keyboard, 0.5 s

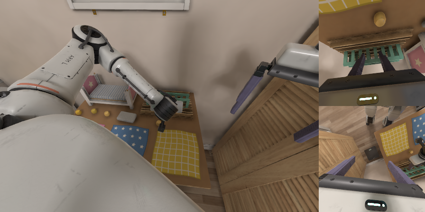R 271 222 165, -1 100 0, -79 0 62, 128. L 42 410 424, 8 64 76, -99 0 11, 53. Base. Head 38 45. Camera 475, 0 71 70, 100 0 0

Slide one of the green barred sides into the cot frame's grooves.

L> d1 f4 w5
